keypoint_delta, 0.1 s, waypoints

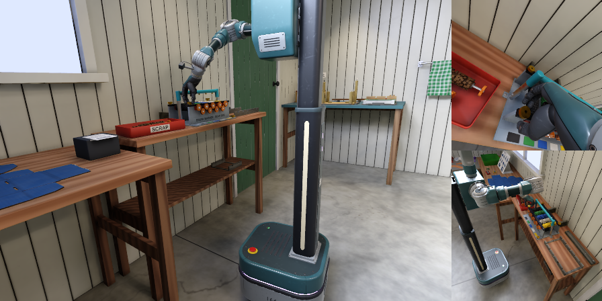R -191 68 1327, 1 100 -1, -66 2 75, 36, tips 14 21 124, 24 72 125, 7 72 125, -10 40 66, -21 39 60. Base. Camera 1015, -1 25 97, 100 4 0

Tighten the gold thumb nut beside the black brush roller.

R500500501502500496496500503t500500500i500501500m500501500r500500500l500500500 B500500500
